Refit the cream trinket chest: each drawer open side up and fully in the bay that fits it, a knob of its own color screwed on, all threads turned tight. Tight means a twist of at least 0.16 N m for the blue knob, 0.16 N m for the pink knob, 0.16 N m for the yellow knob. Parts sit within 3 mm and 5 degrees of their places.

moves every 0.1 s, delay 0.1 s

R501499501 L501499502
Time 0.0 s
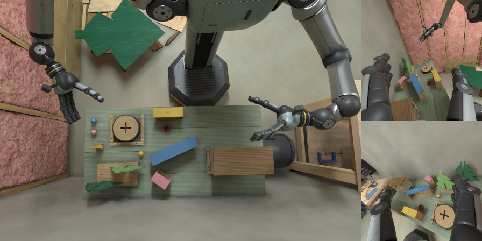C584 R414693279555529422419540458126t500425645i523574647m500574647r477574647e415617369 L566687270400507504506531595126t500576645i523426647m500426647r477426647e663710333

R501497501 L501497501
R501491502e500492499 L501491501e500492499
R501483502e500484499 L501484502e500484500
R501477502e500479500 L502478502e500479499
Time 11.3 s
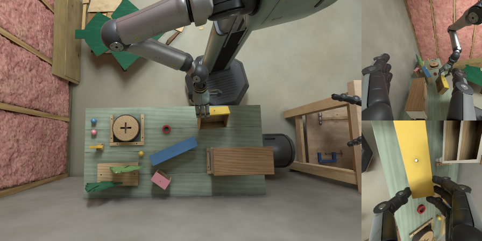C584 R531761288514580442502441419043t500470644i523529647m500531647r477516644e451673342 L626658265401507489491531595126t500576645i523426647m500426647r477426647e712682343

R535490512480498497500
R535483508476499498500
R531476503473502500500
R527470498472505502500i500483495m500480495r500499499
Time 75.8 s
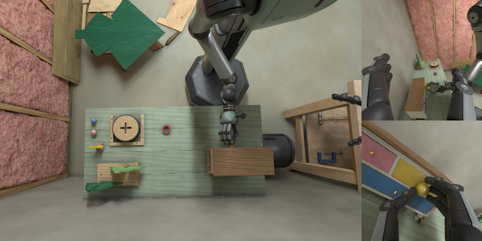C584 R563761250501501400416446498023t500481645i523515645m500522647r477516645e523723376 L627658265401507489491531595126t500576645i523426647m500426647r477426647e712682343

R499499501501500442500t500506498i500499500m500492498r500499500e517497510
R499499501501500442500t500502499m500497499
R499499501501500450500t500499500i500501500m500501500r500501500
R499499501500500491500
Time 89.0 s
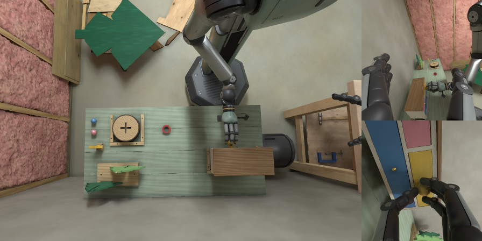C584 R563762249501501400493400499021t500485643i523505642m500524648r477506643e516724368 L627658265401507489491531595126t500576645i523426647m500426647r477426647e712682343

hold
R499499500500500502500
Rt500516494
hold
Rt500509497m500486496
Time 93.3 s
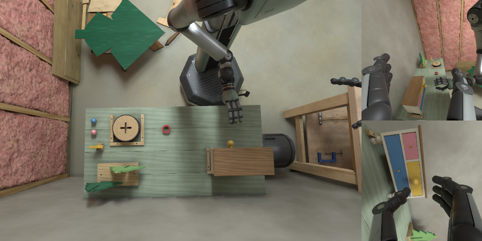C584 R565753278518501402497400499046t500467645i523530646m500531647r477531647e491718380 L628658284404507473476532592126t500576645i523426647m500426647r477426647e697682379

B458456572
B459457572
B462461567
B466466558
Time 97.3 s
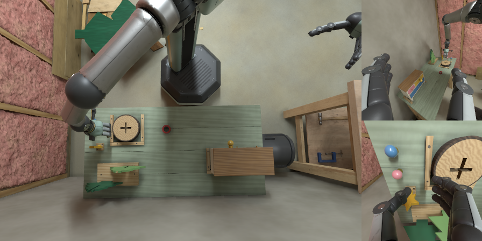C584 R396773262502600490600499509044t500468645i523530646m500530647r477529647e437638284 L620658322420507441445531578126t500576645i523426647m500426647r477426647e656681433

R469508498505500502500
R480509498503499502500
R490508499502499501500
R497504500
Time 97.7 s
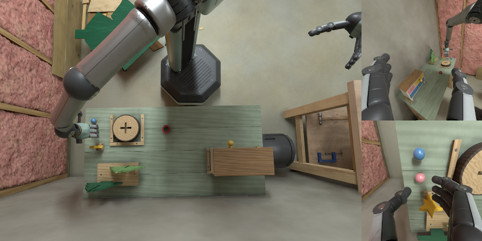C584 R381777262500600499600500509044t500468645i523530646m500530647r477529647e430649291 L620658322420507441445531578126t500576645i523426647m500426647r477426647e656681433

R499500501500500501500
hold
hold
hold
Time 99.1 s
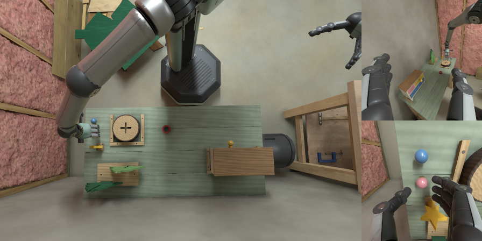C584 R381784263500600500600500510044t500468645i523530646m500530647r477529647e428658296 L620658322420507441445531578126t500576645i523426647m500426647r477426647e656681433

R500513502t500509500i500492500m500492500r500491500
R500506501499500500500t500511500i500489500m500489500r500489500
Rt500512500i500489500m500489500r500489500
Rt500503499i500499500m500498500r500498500
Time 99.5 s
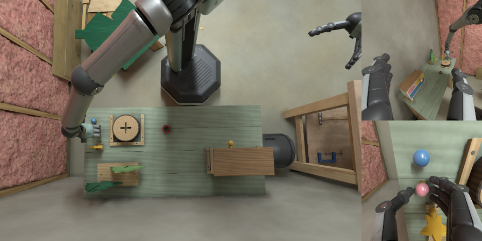C584 R381790263500600500600500510027t500476645i523521646m500521647r477520647e428662298 L620658322420507441445531578126t500576645i523426647m500426647r477426647e656681433

Rt500504498i500501499m500498498r500500499
R501498501t500505497i500501499m500496498r500501499
R503489500499498500500
R508478499497497501500t500506499i500497500m500493499r500497500
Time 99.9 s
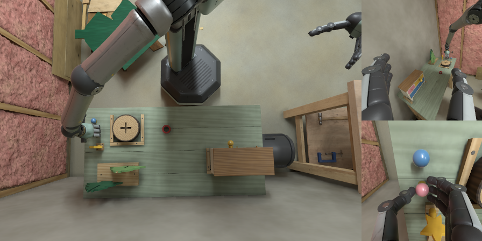C584 R381790263500600500600500510026t500478644i523520646m500522647r477518646e428662298 L620658322420507441445531578126t500576645i523426647m500426647r477426647e656681433

R520474498494495501500m500492498
R532475496491492501500
R541479494488491501500
R547483492486490502500t500506499i500499500m500491498
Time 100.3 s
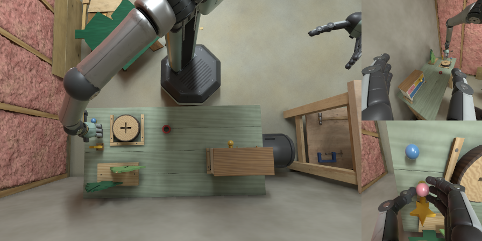C584 R391779261498599489598504519025t500479645i523517646m500522647r477516646e435642286 L620658322420507441445531578126t500576645i523426647m500426647r477426647e656681433

R552488491485490503500t500506498i500499500r500499499
R555490490484489504500
R556493491484488504500
R558496491484488505500
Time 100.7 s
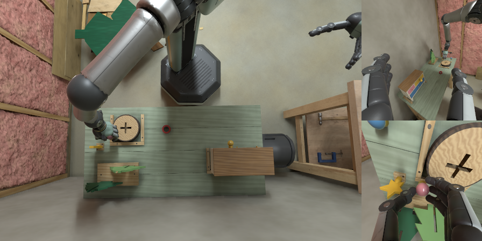C584 R414774255497594466593515533025t500480645i523516646m500522647r477514645e442634280 L621658322420507441445531578126t500576645i523426647m500426647r477426647e656681433

R558498493486488508500
R558499495488487510500
R559501497491486511500
R560503499493485512500
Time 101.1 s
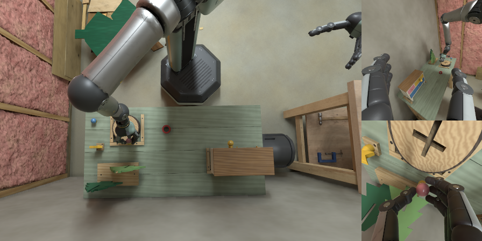C584 R436773252494586449584531543025t500480645i523516646m500523647r477514645e441634280 L620658322420507441445531578126t500576645i523426647m500426647r477426647e656681433

R560505502495484513500
R559506504497484514500i500499500m500490497
R559507505499483515500
R559508507501482516500
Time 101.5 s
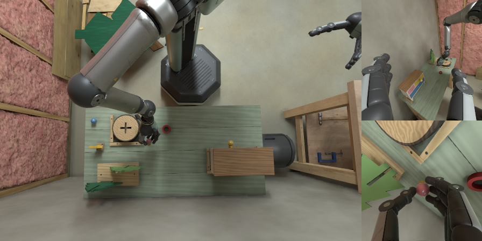C584 R466776251491580441561552560025t500480645i523516646m500523647r477514645e433650288 L620658322420507441445531578126t500576645i523426647m500426647r477426647e656681433

R558509509503481517500
R557510510504481518500
R558510511504480518500
R557508511503480517500
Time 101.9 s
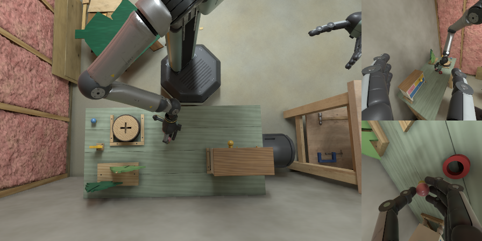C584 R491781255486580442527560576024t500480645i523515646m500523647r477514645e435675297 L620658322420507441445531578126t500576645i523426647m500426647r477426647e656681433

R558506511503479518500
R558504510502478518500
R557500510501477518500
R557497509500477519500
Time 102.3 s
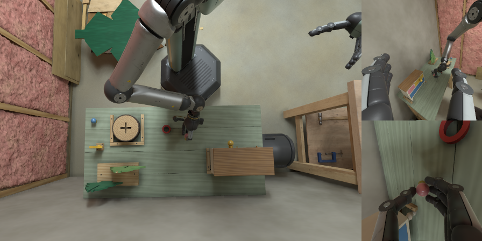C584 R517784259484578440484558580024t500480645i523515646m500523647r477514645e452690293 L621658322420507441445531578126t500576645i523426647m500426647r477426647e656681433

R558493508498476520500
R558490507496476520500
R558487506493476521500
R557484506491476522500
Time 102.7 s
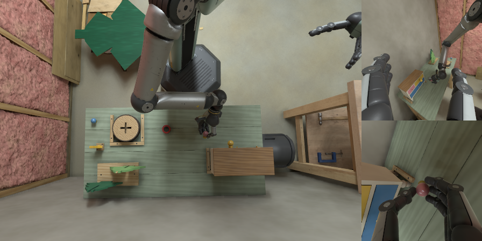C584 R542781261485571431441549564024t500480645i523515646m500523647r477514645e476696285 L621658322420507441445531578126t500576645i523426647m500426647r477426647e656681433

R556481505487477524500
R554479504484478525500
R554478502481479527500
R552479500478481528500
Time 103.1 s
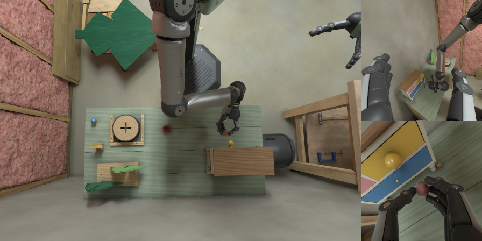C584 R567772262490550414409530528024t500480645i523515646m500522647r477514645e505697284 L621658322420507441445531578126t500576645i523426647m500426647r477426647e656681433

R549481498477484528500
R543484495478487526500
R535488491481491524500
R526492487484494520500
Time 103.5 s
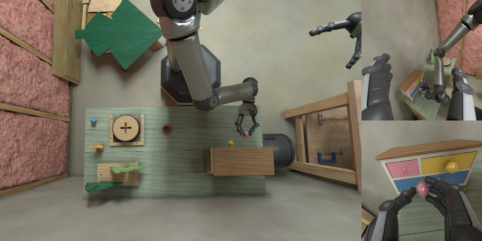C584 R586765261497519402400498503024t500480645i523515646m500522647r477514645e526696290 L621658322420507441445531578126t500576645i523426647m500426647r477426647e656681433

R515497486489497513500
R505500489495499507500
R500500494
hold
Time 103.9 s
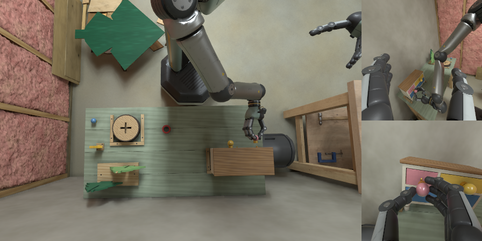C584 R594763255500501400403476499024t500480645i523515646m500522647r477514645e539695298 L621658322420507441445531578126t500576645i523426647m500426647r477426647e656681433

R498500500500500500500
Rt500505499m500489497
hold
hold
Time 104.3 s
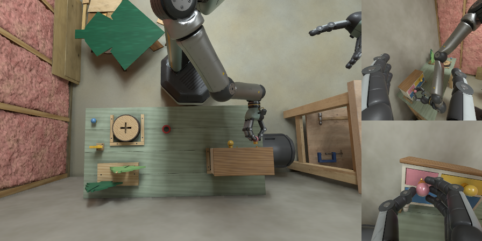C584 R594763255501501400403476499024t500480645i523515646m500522647r477514645e540695298 L621658322420507441445531578126t500576645i523426647m500426647r477426647e656682433

hold
R497499500
hold
R497499500
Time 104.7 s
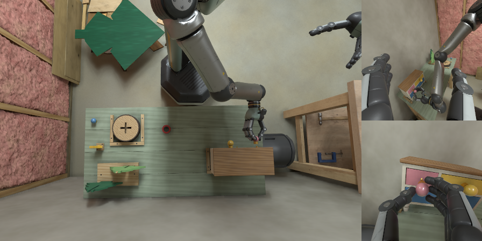C584 R594763255501501400403476499024t500479645i523515646m500521647r477514645e539695298 L621658322420507441445531578126t500576645i523426647m500426647r477426647e656681433

R498499500
hold
hold
R501497499
R502495497500501500500
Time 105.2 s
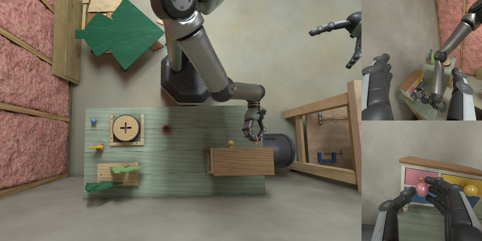C584 R594763255501501400403476499024t500479645i523515646m500521647r477514645e539695298 L621658322420507441445531578126t500576645i523426647m500426647r477426647e656681433

R501495496
R500498495
R499499495500500504500
R498499497500500510500
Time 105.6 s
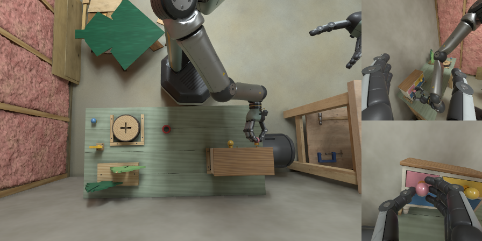C584 R595762253500501400403475500024t500479645i523515646m500521647r477514645e540694298 L621658322420507441445531578126t500576645i523426647m500426647r477426647e656681433

R498499498499500519500
R498499498499500526500
R498499498500500528500
R498499499500500526500
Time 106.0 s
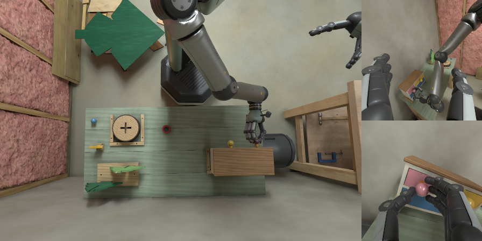C584 R595762251500500400416446500024t500479645i523515646m500521647r477514645e542695300 L621658322420507441445531578126t500576645i523426647m500426647r477426647e656681433

R498500500500500516500
hold
R498499500500500501500
hold
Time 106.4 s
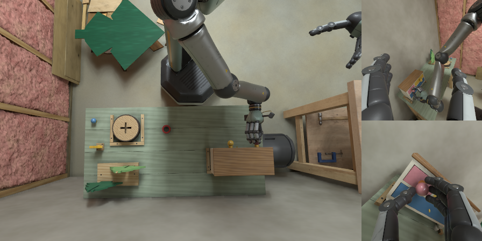C584 R595762251500500400428431500024t500479645i523515646m500521647r477514645e543695301 L621658322420507441445531578126t500576645i523426647m500426647r477426647e656681433

R499499501500500496500t500508498i500499500r500499501
R499499499501499475500t500509497m500489496r500498500
R499498498501499454500
R498498498501499445500i500499499m500487496
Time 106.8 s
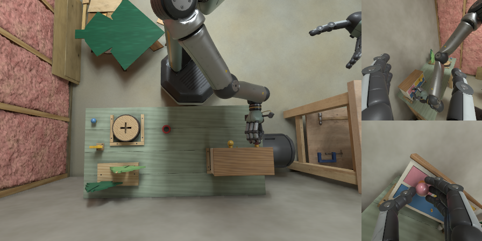C584 R595762251501501400413450499024t500480645i523514646m500522647r477513645e541694298 L621658322420507441445531578126t500576645i523426647m500426647r477426647e656681433

R498498498501499441500i500499500
R498498499501500441500t500507498m500488497
R498499499501500443500
R498499499500500442500
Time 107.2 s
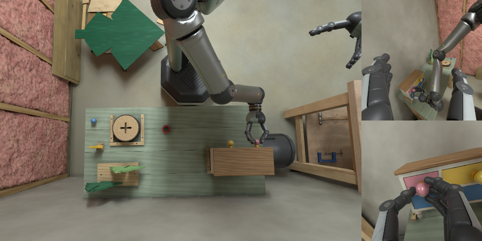C584 R595762251501501400406534500024t500480645i523514645m500522647r477513645e538692294 L621658322420507441445531578126t500576645i523426647m500426647r477426647e656681433

R498499499500500442500
R498499498501500442500m500490497
R497499498501500442500t500507498i500501500
R497499499501500443500t500506498m500491497r500501500
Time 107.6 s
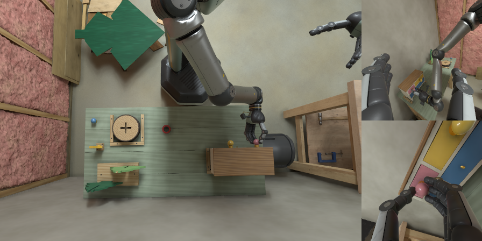C584 R595761251501501400466594501024t500479645i523513646m500521647r477513645e538691293 L621658322420507441445531578126t500576645i523426647m500426647r477426647e656681433

R497500499501500443500
R498500498500500443500m500490497
R498500499500500442500t500508498r500499500
R498500499501500442500t500510497i500499500m500490497e503507509
